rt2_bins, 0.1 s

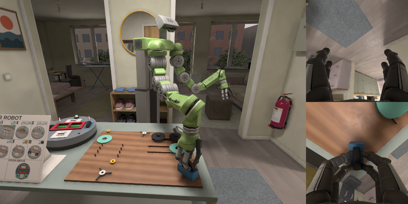R 459 -657 63, 0 0 -100, 41 91 0, 12, tips 19 -15 146, 18 13 146, -18 14 146, -18 -14 146. L 552 455 71, 41 -14 -90, 32 95 0, 126, tips 18 74 147, 18 -74 147, -18 -74 147, -18 74 147. Base. Camera 582 -1176 506, -46 83 -31, 88 48 -1

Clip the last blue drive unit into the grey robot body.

0 128 128 136 128 128 128 254 128 128 128 128 128 128 128 128 128 128 128 128 128 128 128 128 128 128 0 128 128 128 128 128 128 128 128 128 128 128 128 128 128 128
